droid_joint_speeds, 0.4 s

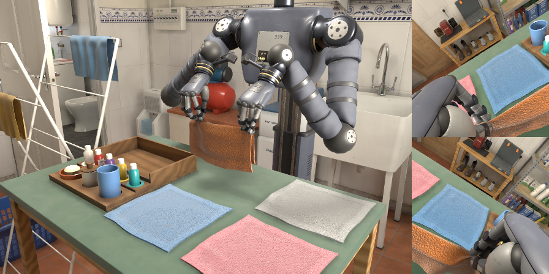R joints 38 25 -48 133 22 -109 65, 435 -65 220, 0 14 -99, 100 -1 0, 0, tips 15 37 123, 22 49 125, 4 50 123, -12 50 119, -28 49 109. L joints 22 14 -25 136 13 -112 38, 438 107 220, 0 -14 -99, -100 2 0, 1, tips 16 -31 124, 21 -46 124, 5 -48 122, -12 -47 121, -28 -88 110. Torso joints 810. Base. Camera 1237 634 507, -73 -61 -32, -64 77 -1

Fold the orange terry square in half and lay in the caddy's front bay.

[-0.07, 0.14, 0.10, 0.07, 0.08, 0.08, -0.06, 1.00, 0.000, 0.000, 0.000, 0.000, 0.000, 0.000, 0.000, 0.000, 0.000, 0.000, 0.000, 0.000, 0.000, 0.000, 0.000, 0.05, -0.07, -0.15, -0.04, -0.09, -0.02, 0.07, 1.00, 0.000, 0.000, 0.000, 0.000, 0.000, 0.000, 0.000, 0.000, 0.000, 0.000, 0.000, 0.000, 0.000, 0.000, 0.000, 0.002, 0.000, 0.000, 0.000]
